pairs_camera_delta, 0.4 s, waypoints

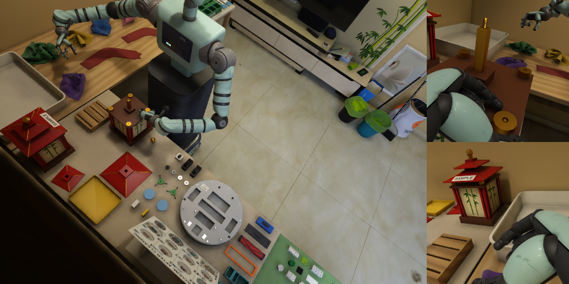R -784 -478 1381, 52 76 39, -56 65 -51, 27, tips 13 12 104, 13 67 105, 5 37 62. L -353 -170 1339, -15 -44 89, 98 8 20, 24, tips 13 -13 105, 13 -63 105, 5 -36 60. Base. Camera 1320, 22 -48 -85

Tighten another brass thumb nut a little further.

R: position x=+0 y=+0 z=+0 grip=+1 thumb thumb_x=+0 thumb_y=+0 thumb_z=+0 index index_x=+0 index_y=+0 index_z=+0 middle middle_x=-1 middle_y=+0 middle_z=+0 | L: position x=+0 y=+1 z=+0 rotation rx=+0.3 ry=-0.7 rz=-1.3 grip=+1 thumb thumb_x=+0 thumb_y=-1 thumb_z=+0 index index_x=-1 index_y=-1 index_z=+0 middle middle_x=+0 middle_y=+0 middle_z=+3 | base forward=+0 left=+0 turn_left=+0.0
